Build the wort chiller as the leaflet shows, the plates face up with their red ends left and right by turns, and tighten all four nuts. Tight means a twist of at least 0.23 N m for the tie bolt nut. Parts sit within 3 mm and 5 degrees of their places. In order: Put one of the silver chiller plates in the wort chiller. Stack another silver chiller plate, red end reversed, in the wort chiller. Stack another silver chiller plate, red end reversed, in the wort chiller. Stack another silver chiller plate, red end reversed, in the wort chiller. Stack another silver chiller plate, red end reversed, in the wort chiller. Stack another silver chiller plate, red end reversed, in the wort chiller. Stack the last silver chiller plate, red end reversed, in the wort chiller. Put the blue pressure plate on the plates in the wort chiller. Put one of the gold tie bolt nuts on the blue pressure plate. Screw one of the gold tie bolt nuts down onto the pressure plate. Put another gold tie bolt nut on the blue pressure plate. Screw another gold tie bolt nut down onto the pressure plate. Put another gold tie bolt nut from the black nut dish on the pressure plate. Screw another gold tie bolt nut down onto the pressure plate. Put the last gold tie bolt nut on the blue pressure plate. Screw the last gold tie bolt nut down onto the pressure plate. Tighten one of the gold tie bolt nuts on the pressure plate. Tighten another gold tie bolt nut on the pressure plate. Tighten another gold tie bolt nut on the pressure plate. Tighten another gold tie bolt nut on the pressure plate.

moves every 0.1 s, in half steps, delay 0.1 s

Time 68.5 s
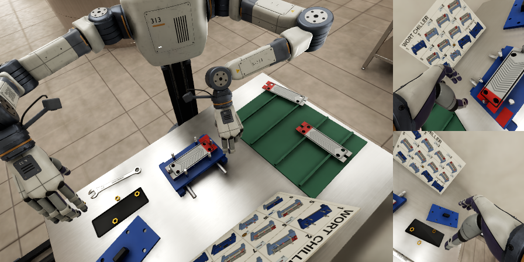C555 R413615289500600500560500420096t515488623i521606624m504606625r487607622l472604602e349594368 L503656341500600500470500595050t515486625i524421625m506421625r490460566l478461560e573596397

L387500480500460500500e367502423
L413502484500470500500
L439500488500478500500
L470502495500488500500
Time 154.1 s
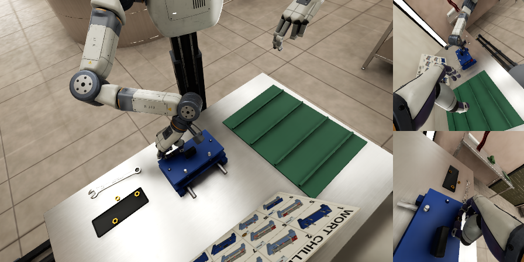C555 R459668338500600499408500460005t518532606i518560608m507545563r490542556l478541551e404609368 L560601400500600500578500563070t515495625i524411625m506411625r490460566l478460559e616564485

Rt500501499i501497498
R499498497500494500500t500501500i500499500r500499500
R499496497501472498500t500498500i500502500
R497496495501430498500t500496501i499504500
R497498495500394500500t499494500i499507499m500500502r500500501l500499501e425452503
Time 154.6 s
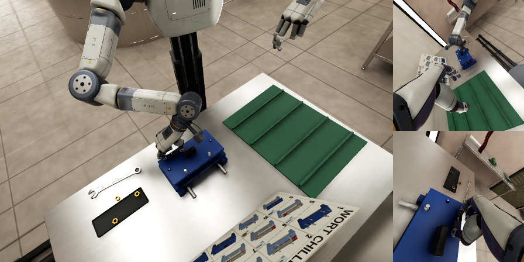C555 R459667338500600499411500454007t518531607i518561609m507545563r490542556l478541551e402608368 L560601400500600500578500563070t515495625i524411625m506411625r490460566l478460559e616564485

R499500497500378500500t499495500i499505499m500499505r500498503
R500500500502376501500t499497499m500500506r500499506l501499505
R499500502502376501500t500501500m500500506l501499504e407442529
R500500500500376500500t500502500m500500505r500500503
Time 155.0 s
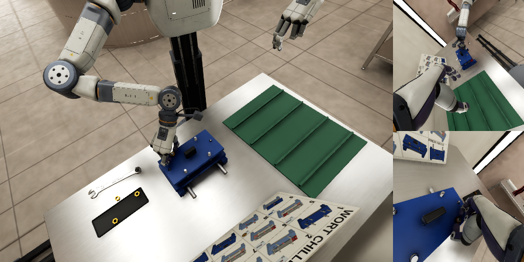C555 R459667337500600500469500405016t517525607i517567608m507544568r490540560l478540553e386599371 L560601400500600500578500563070t515495625i524411625m506411625r490460566l478460559e616564485

R502500501501376498500m500499504r500500502l500500502
R502500501501382498500r500500502l500500502e444444524
R501498498499400497500r500500502
R503498499499418497500r500500502l500500502
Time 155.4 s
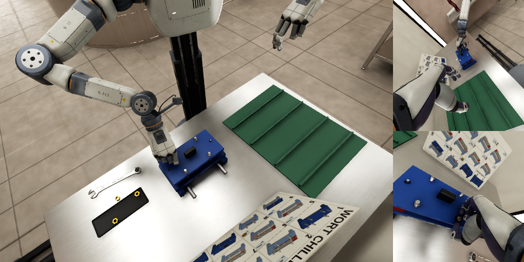C555 R459668337499600501550502414014t517527607i517567608m507543573r490540564l478540557e372588376 L560601400500600500578500563070t515495625i524411625m506411625r490460566l478460559e616564485

R503500499501430498500
R501498496501452498500m500500501e512458483
R501496496
hold
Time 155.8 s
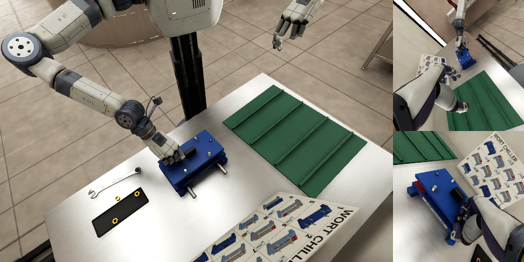C555 R459667337499600500585501448013t517527607i517567608m507543574r490540565l478539559e372579374 L560601400500600500578500563070t515495625i524411625m506411625r490460566l478460559e616564485

hold
hold
R500502500t500505500i500495500
R500504500500504500500
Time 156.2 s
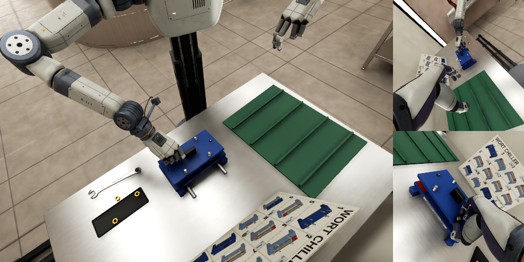C555 R459667337500600500586500449013t517527607i517567608m507543574r490540566l478540559e372578374 L560601400500600500578500563070t515495625i524411625m506411625r490460566l478460559e616565485

R500502500500506500500i500495500
R500502500500514500500i500496500
R499500502500538500500e486538518
R497500501500564500500t501504497i501494497m500500498r500500499
